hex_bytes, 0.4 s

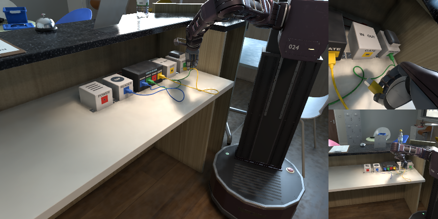R 135 409 1107, 3 99 -12, 5 12 99, 8, tips 14 27 104, 17 51 105, 3 45 105, -10 42 103, -23 43 91. Base. Camera 1257, 2 51 86, 100 -4 0

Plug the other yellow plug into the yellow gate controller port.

7FB87B8696FA8A5B0FFFF800800800800800800800800800800800800800800800800800800
